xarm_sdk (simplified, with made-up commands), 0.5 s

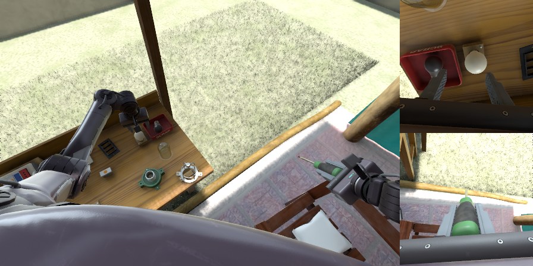R 404 -316 312, 61 18 -77, 71 -55 44, 29. L 548 389 116, 11 8 -99, -52 86 2, 64. Base. Head 11 57. Camera 123 13 841, 53 11 -84, 20 -98 0
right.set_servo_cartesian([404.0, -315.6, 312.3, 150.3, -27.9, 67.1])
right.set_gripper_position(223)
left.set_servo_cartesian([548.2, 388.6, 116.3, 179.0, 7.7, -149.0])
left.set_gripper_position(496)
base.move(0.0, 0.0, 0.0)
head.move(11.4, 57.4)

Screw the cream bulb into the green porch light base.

right.set_servo_cartesian([403.8, -315.5, 312.6, 150.3, -27.9, 67.1])
right.set_gripper_position(2)
left.set_servo_cartesian([542.4, 396.3, 117.0, 180.8, 3.0, -128.4])
base.move(0.1, -0.1, 0.0)
